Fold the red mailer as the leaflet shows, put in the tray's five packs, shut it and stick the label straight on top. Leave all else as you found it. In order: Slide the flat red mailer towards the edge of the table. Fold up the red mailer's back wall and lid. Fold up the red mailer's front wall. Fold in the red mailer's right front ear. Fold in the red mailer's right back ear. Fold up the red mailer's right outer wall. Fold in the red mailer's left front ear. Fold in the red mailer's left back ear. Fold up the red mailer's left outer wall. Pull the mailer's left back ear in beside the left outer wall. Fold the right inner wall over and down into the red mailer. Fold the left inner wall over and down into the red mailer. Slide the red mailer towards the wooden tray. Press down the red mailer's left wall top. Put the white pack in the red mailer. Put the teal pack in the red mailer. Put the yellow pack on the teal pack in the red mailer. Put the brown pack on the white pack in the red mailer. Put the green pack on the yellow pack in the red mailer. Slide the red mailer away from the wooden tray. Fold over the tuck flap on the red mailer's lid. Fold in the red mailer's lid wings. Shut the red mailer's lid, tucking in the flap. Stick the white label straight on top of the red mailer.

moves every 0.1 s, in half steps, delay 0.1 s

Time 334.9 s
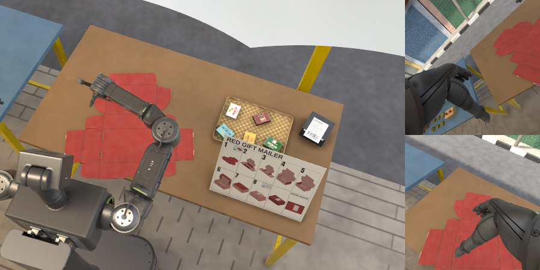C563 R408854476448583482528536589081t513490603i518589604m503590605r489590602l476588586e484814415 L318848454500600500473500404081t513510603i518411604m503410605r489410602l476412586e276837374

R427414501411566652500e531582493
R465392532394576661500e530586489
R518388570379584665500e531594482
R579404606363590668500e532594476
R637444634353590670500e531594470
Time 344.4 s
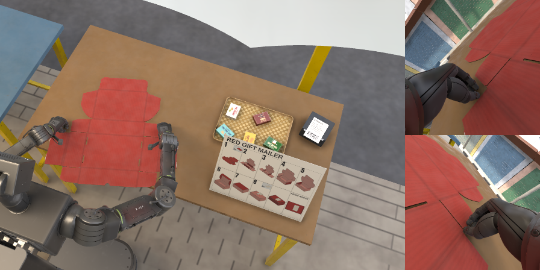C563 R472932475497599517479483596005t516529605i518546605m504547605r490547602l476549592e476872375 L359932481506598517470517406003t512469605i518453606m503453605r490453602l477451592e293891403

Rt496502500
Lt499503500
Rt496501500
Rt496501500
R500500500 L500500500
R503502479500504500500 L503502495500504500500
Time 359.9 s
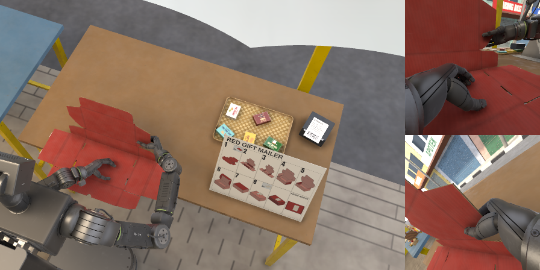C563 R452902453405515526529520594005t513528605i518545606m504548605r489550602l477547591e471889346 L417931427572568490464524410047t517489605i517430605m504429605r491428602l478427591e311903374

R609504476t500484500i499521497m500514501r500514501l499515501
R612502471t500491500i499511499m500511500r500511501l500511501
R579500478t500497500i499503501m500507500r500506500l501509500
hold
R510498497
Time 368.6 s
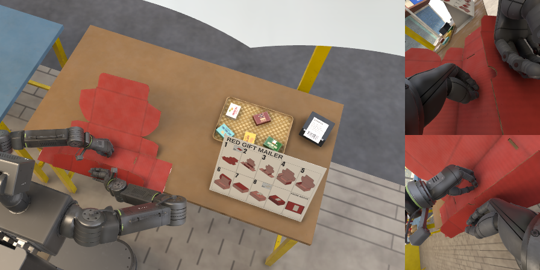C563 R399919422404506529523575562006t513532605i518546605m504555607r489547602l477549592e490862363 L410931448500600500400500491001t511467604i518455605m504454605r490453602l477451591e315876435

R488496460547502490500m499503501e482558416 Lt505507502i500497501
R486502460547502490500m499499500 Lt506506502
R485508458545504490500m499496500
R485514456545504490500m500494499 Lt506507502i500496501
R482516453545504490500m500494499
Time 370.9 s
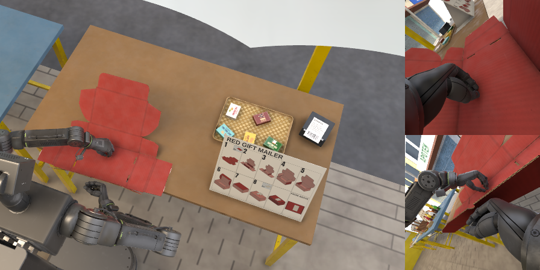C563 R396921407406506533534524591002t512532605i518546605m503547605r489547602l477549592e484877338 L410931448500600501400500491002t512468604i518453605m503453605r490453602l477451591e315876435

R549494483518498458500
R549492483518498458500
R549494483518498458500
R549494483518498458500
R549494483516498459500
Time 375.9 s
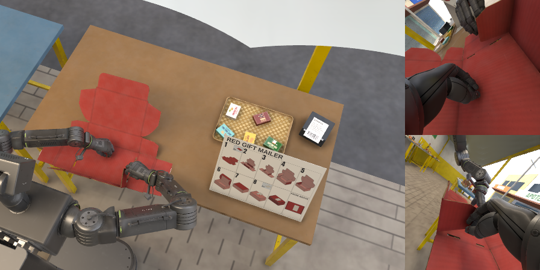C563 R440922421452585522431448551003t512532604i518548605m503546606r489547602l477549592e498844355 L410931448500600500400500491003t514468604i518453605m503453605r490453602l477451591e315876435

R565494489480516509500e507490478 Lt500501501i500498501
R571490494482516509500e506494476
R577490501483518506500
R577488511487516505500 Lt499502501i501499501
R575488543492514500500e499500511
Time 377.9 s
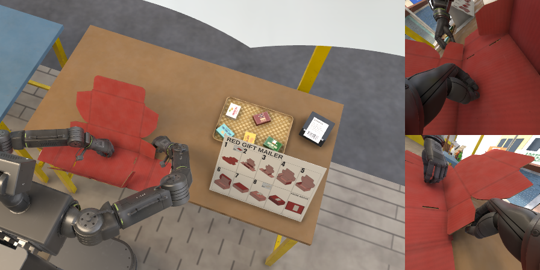C563 R465925452471595512447473580002t512532604i517547605m503546606r489547602l477549592e490843376 L411931448500600500400500491003t512469604i517453605m503453605r490453602l477451591e315876435

R415458458511526479500
R403464478508524482500i501500500
R397478500505524486500i501500500e494518508
R398494520504522493500e481538532 Lt500500501
R418504525501518498500e478544535
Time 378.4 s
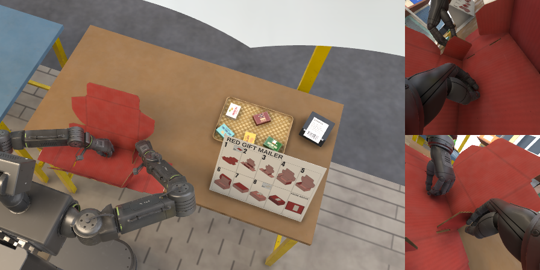C563 R448918447488597523459474588002t512532604i518546605m503546606r489547602l477549592e496837365 L411931448500600500400500491003t513469604i518453605m503453605r490453602l477451591e315876435

R451506519
hold
Lt500501500
Li499501500
hold
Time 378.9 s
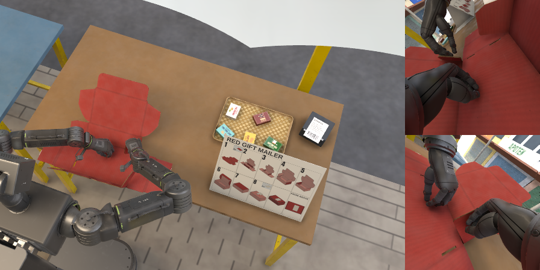C563 R439918449490597524465474590002t512532604i518546605m503546606r489547602l477549592e494843370 L410931448500600500400500491002t513468604i518453605m503453605r490453602l477451591e315876435

Ri499501501 Li499501500
R504500499 Li500501500
R529500492505500503500i499501500
R558498485508498508500i500501500
R581498479513498509500
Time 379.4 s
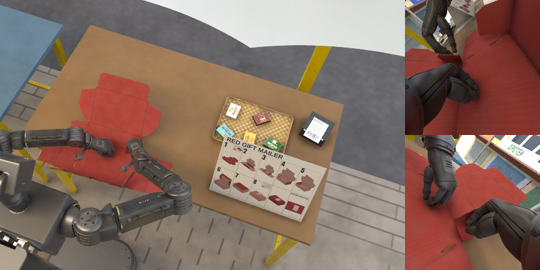C563 R442918449489596525465472589002t512532604i517546605m503546606r489547602l477549592e494843368 L411931448500600500400500491003t512469604i518454605m503453605r490453602l477451591e315876435

R590494473515498509500 Lt501500501
R596480465518498506500
R594466455522496505500 Lt501499500
R564472438522492507500i500499500 Lt501500500
R528490425519484510500
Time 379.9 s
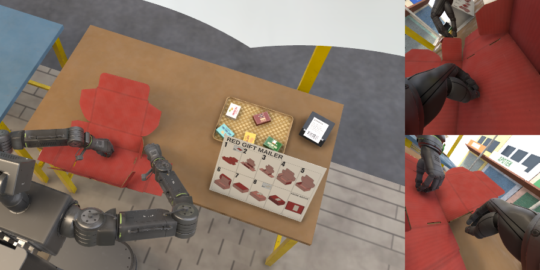C563 R461914442483591537465459584002t512532604i517547606m503546606r489547602l477549592e499846349 L410931448500600500400500491001t513467605i518454605m503453605r490453602l477451591e315876435

R499504416517480510500
R488510412517478510500
R483510411517480510500 Li500499500
R484510413517482510500
R484510413519484510500
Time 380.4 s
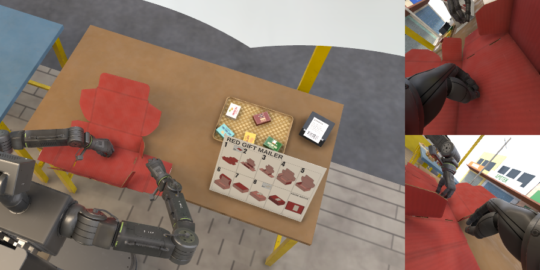C563 R461915424471585545457447573002t512532604i517546606m503546606r489547602l477549592e497851329 L410931448500600500400500491002t513468605i518454605m503453605r490453602l477451591e315876435

R484512415519484510500
R481518420521488511500
R479526427522490513500
R474536439525498516500 Lt501501500
R470544448525504518500
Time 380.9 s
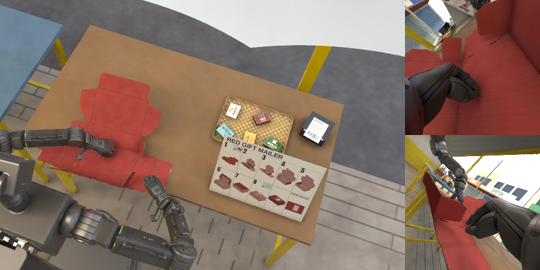C563 R457918407461574554455433559002t512532604i517546606m503546606r489547602l477549592e496850319 L410931448500600500400500491002t513468604i518454605m503453605r490453602l477451591e315876435

R469548452528512520500
R470550454528518522500
R473542459527524518500
R477534469522526515500 Lt501501501
R481528474518524512500
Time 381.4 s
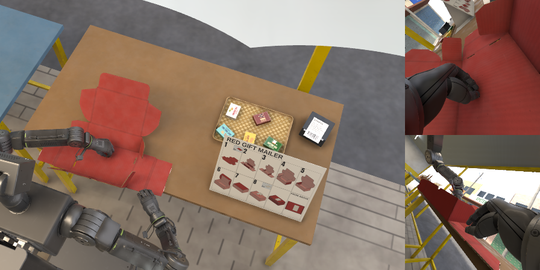C563 R451927398458555572471417547002t512532604i517546606m503546606r489547602l477549592e488863314 L410931448500600500400500491002t513468604i517454605m503453605r490453602l477451591e315876435

R482528478517524510500 Li500499500
R484536488517528508500
R485546500517534508500
R486552508517540508500
R488552511517540508500
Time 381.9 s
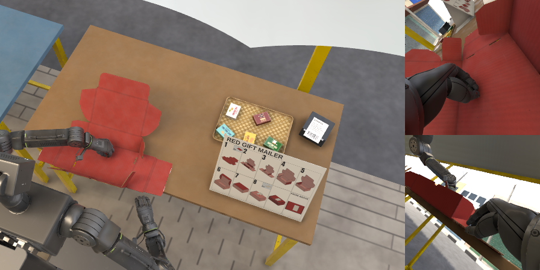C563 R449934395472542586487409540002t512532604i517546606m503546606r489547602l477549592e478875310 L410931448500600500400500491002t513467604i518453605m503453605r490453602l477451591e315876435

R492536508512528505500
R495520503
hold
Lt500503501
Li500501500
R499502502500502500500
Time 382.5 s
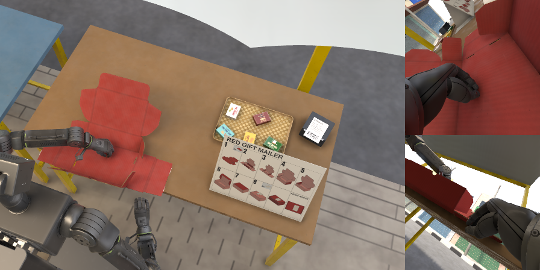C563 R448940396484535592496407535002t512532604i517546606m503546606r489547602l477549592e467885310 L410931448500600500400500491002t513467604i518453605m503453605r490453602l477451591e315876435

R496520509502514499500
R494542516506528498500
R491558521508538498500 Lt501503501
R491558529508538498500e405562533 Li500499500
R498530556504528499500e429546535
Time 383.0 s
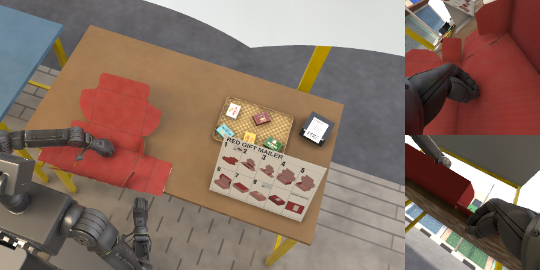C563 R447946399499532595501405532002t512532604i517546606m503546606r489547602l477549592e459891312 L410931448500600500400500491001t512467604i518454605m503453605r490453602l477451591e315876435

R508498580
R514472571 Lt501504501
R516462537498500499500
R517458508496496499500
R515454496496492499500 Lt500504501
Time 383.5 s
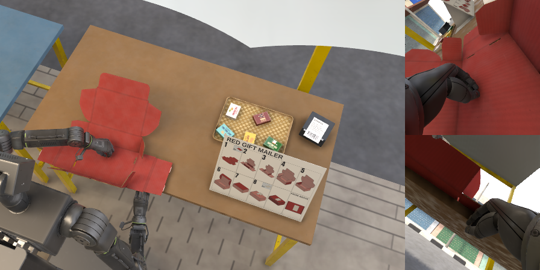C563 R449945411508531595503405531002t512532604i517546606m503546605r489547602l477549592e452896318 L410931448500600500400500491002t513468604i518453605m503453605r490453602l477451591e315876435

R514450496494490502500m500501500
R512448499494488500500m500502500
R504452501492484500500 Lt500504501
R499460502492480500500
R495466503490476501500m500502500
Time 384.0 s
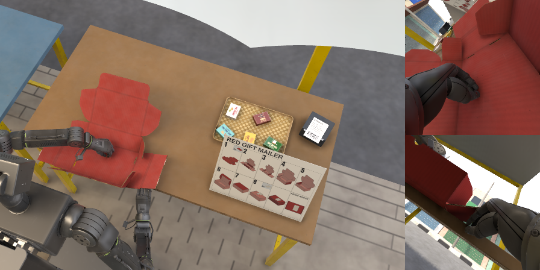C563 R452935410500536593500407536002t512532604i517546606m504546605r489547602l477549592e460890310 L410931448500600500400500491002t513468604i517453605m503453605r490453602l477451591e315876435

R495468503489476499500
R491468504489476499500m500502500
R487468507489476499500i501502500m500500501 Li500500501
R484470508489476499500m500499500
R482470509489476497500i501503500
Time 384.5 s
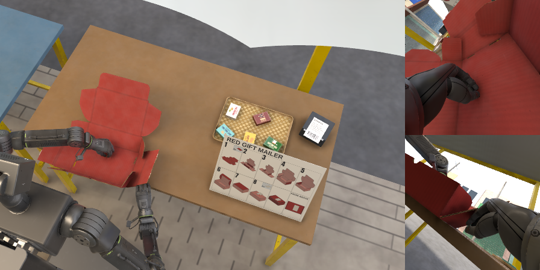C563 R449928411484543589493410543002t512532604i518545605m503548606r489547602l477549592e470882309 L411931448500600500400500491002t512468604i517454605m503453605r490453602l477451591e315876435

R480474509491476496500i500503500
R480478511491476496500 Lt501503501
R480480511491476496500 Li501498500
R480482511489476497500i500502501
R483484513489476497500i500502501
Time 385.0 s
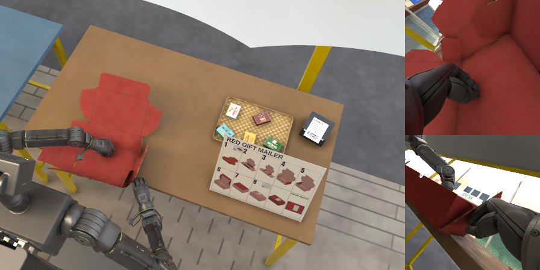C563 R445923413470550581482414547002t512532604i518546605m503547605r489547602l477549592e478876312 L411931448500600500400500491002t513468604i518454605m503453605r490453602l477451591e315876435

R483486515489476497500
R483488515490476494500 Lt501503501
R483488515490476494500
R483490515490476492500i501504501
R483492515488476493500i501505502 Li499499501
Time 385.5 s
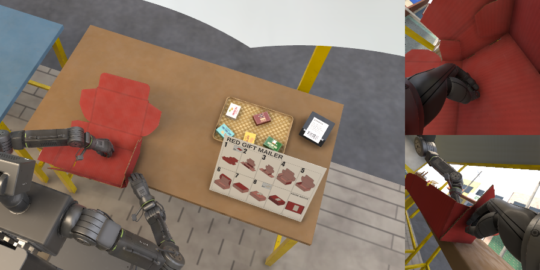C563 R441921415458557571471418549002t512532604i517545605m503547605r489547602l477549592e485871318 L411931448500600500400500491002t513468604i518454605m503453605r490453602l477451591e315876435

R483494515487476491500
R481494515487476491500 Lt501502501
R483496515487478489500i500507502 Li500497500
R482498517487478489500
R482500517487480489500i501510503
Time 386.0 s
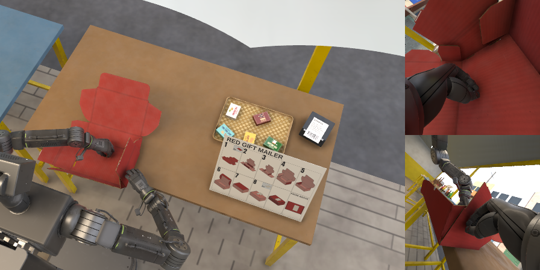C563 R438920418451566557457425550000t512532605i517542604m503547605r489547602l477549592e490866326 L411931448500600500400500491002t512468605i517454605m503453605r490453602l477451591e315876435

R482502517489478488500i501511503 Li500498501
R478504518486476487500i501512504 Li500499501
R476506521486474487500i501513504
R480504518489480488500i501514504
R490502509497490495500
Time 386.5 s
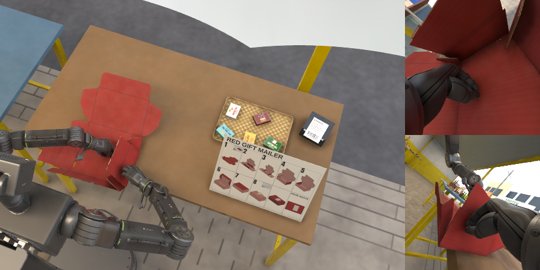C563 R435921420449576541442434548000t512532605i517542604m503547605r489547602l477549592e493863335 L411931448500600500400500491003t512468605i517453605m503453605r490453602l477451591e315876435

R507498496505508505500i501515504
R525496483512522513500i501516504
R537500474515532519500i501515503
R542506471519536518500 Lt502501500
R542516472521538517500i500504501
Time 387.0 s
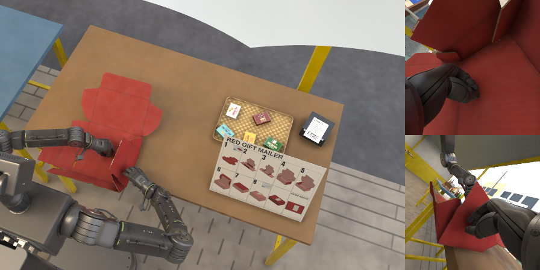C563 R439920418449570550450429550007t512532605i518555607m503547605r489547602l477549592e493863332 L411931448500600500400500491002t512468605i517453606m503453605r490453602l477451591e315876435

R542524472520538515500i500499500
R546536471520538513500i500496499 Li501498500
R546542471518538512500i500495499
R534534479512528507500i500495499
R517520487507516504500i500494499
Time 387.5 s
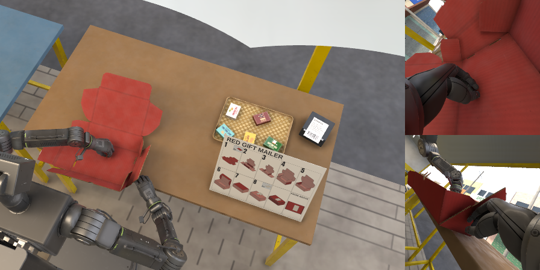C563 R449926413459557571472418549006t512532604i518553607m503547605r489547602l477549592e487869320 L410931448500600500400500491003t513468604i518453605m503453605r490453602l477451591e315876435

Ri500495499
Ri500496499
Li500500501
R498498492 Lt501500501
R495492456 L495514497498500492500i499500500
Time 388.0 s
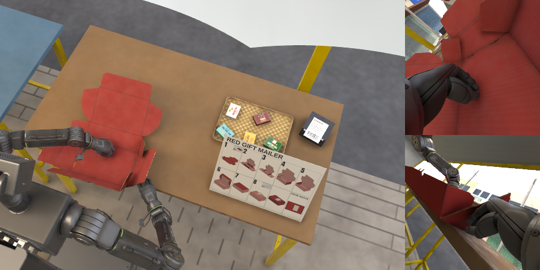C563 R450928412461555574475416549002t512532605i518547606m503547605r489547602l477549592e485871319 L411931448500600500400500491003t513469604i518453605m503453605r490453602l477451591e315876435

R489484418498500499500 L493516498494500483500
R488470412487496491500 L493516498492500477500
R485456434476492486500 L492510500492498475500
R487446458466488480500 L488476501493498475500
R484442471462486479500 L478436504493498475500i500501500
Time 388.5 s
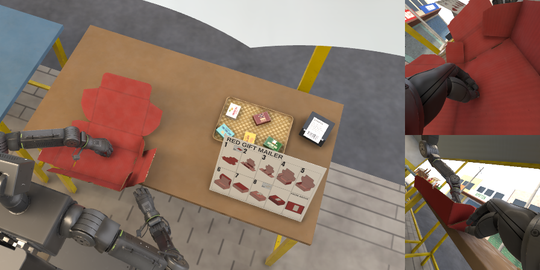C563 R448922398463563568469423555002t512532605i518547606m503547605r489547602l477549592e489860311 L410931448512599496401512491001t512467605i517453605m503453605r490453602l477451591e311876433

R474436488461486477500 L452408498497492472500e414468493
R460432506463486477500 L425406490498484468500t499500500
R453438518470488479500 L417426484498480469500
R455448526475490484500 L428444486498482476500
R458456529480492487500 L443456488499486482500
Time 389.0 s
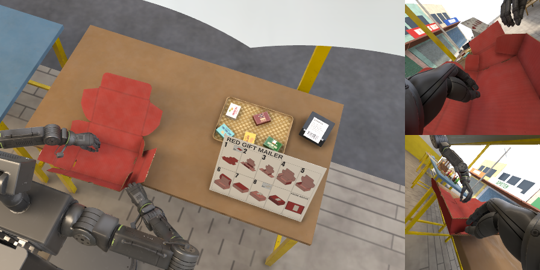C563 R442910397470584545453446570002t512532604i518547606m503547605r489547602l477549592e497838315 L399915447533594496407532482002t513468605i517454605m503453605r490453602l477451591e293872430

R460460535480492489500e485554481 L448460489500486484500
R455460551478492485500e460626479 L433458482501482479500
R448460571474488480500e442680517 L414456473502476477500
R449468592474488478500e442688579 L401470460502472477500
R452478603476486477500e448656635 L401486451502472477500
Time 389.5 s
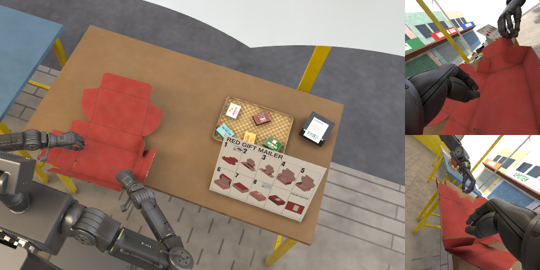C563 R433902408478594528443465574002t512532604i518546605m503547605r489547602l477549592e492854313 L385905444546589503416545470002t513468605i517454605m503453605r490453602l477451591e276866420

R457494606476486479500 L408502447503474479500
R459506604478484479500 L411508444506474482500
R455516598480484478500e455546660 L411510443506474484500
R449528600480484478500e450526660 L403510436507470488500
R446542601479484476500e454500659 L396514434510468489500
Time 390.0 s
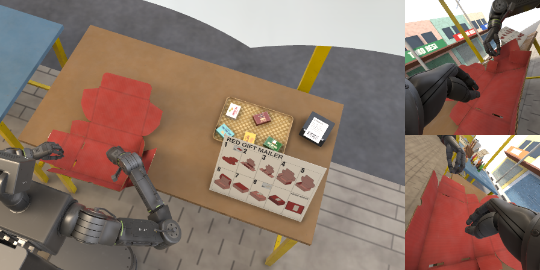C563 R424903430491599509431487571002t512532604i518546605m503547605r489547602l477549592e481879345 L366905434557581516431557456002t513468605i517454605m503453605r490453602l477451591e260864391

R448570586485490481500e459494622 L409534435511468493500
R453598560e459506573 L433560439514472496500
R461620535499500496500 L465588443513474501500
R470626518 L486606446514478505500
R481602507 L502612460513482509500
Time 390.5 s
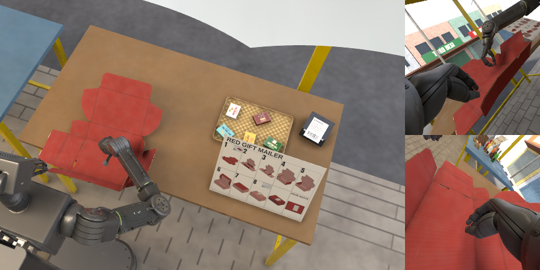C563 R413921445500600499426501567002t512532604i518546605m503547605r489547602l477549592e472881369 L350916421555576534444564448002t513468605i517454605m503453605r490453602l477451591e261863355

R492568500 L510606481512486513500
R499540498 L509574496
R501524498 L507534504504496507500
R501518498 L508492529499504504500
L512462561497510505500
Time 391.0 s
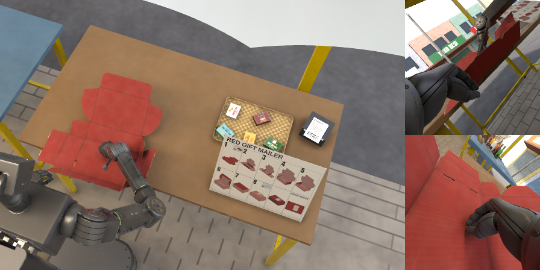C563 R411931446500600500426500567002t513532604i518546605m503547605r489547602l477549592e467885368 L351932419547577544444564448002t513468605i517454605m503453605r490453602l477451591e274874344

L521448588495522505500
Ri499501500 L528446594495530505500
Rt500501500 L537454577495538505500
L541464555496542507500
L545474538498544507500
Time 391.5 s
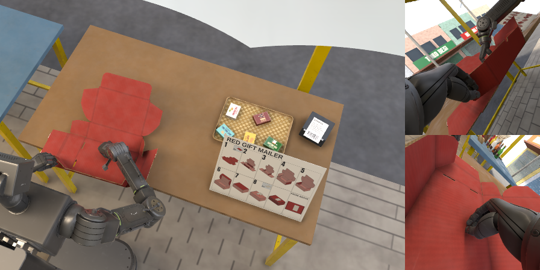C563 R411931446501600500426500567002t512531604i517546605m503547605r489547602l477549592e467885368 L357923434552579532433561458001t513468605i517454605m503454605r490453602l477451591e264873369

L545478530497544505500
Ri501501500 L547482521497544505500
L546486511497544505500m500499501
L546490503498544507500
L547492496498546507500
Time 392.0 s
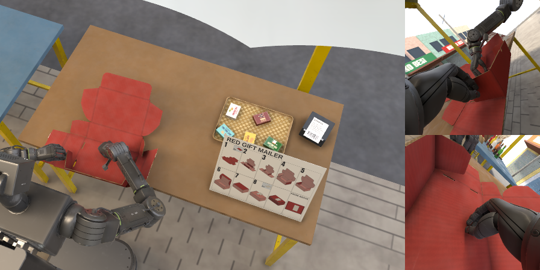C563 R411931446501600500426501567003t513531604i518547605m503547605r489547602l477549592e467885368 L367919439556582514420557481001t513468605i517454605m503454605r490453602l477451591e263863404

Rt500502500 L545496490498546507500
L545500482500546506500i501498500
L550510469500538506500
L553516455499528504500i501497501
L543516460
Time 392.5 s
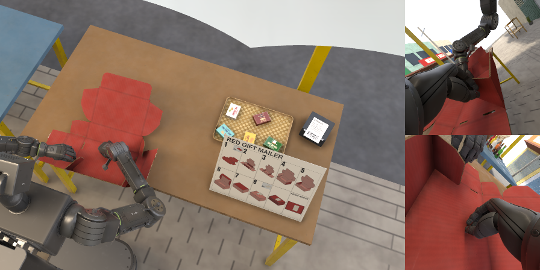C563 R411931446501600500426501567003t513532605i518547605m503547605r489547602l477549592e467885368 L377919435553585497416553507001t513468605i518455604m503453606r490453602l477451591e273856424

Rt499502500 Li500497501
L508502492500502500500
L501500498
hold
R501518496 Li500500501
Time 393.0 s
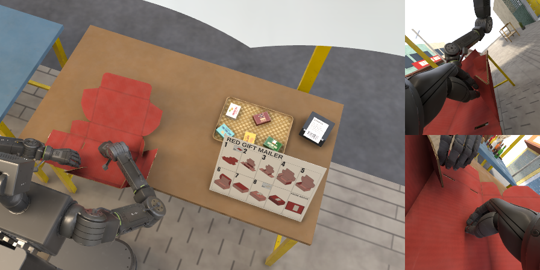C563 R411931446501600500426501567002t513532605i518547605m503547605r489547602l477549592e467885368 L381921431553585494416553510002t513468605i518452605m503453606r490453602l477451591e277858427

hold
hold
L502502501
Li500500499
Rt499501499
hold
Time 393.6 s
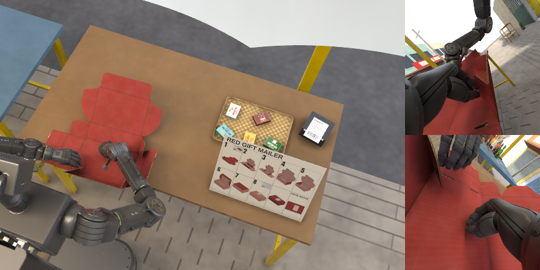C563 R411931446501600500426500567002t513532605i518547605m503547605r489547602l477549592e467885368 L381921431553585494416553510002t513468605i518453606m503453606r490453602l477451591e277858427

hold
hold
L474490527499494502500i500501500
Rt501508497i499497499m500499499 L449480550497490505500
Rt501514495i499494498m500497499 L435482552492488508500
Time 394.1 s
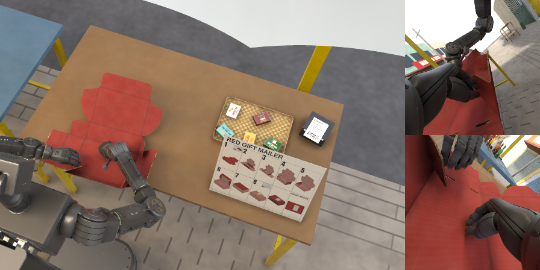C563 R411932446500600500426500567002t513532604i518547605m504547605r489547602l477549592e467885368 L379920433552585494415553509002t513468605i518453605m503453606r490453602l477451591e277857427

Rt502518493i499492497m500496498 L439490534486490508500
Rt502520492i500493497m500496499 L445500518481490507500
Rt502514494m500498499 L447502518481490507500
Rt502512495i500495498 L447502528484490508500
Rt502510496i499496499m500499500 L449502542486488508500
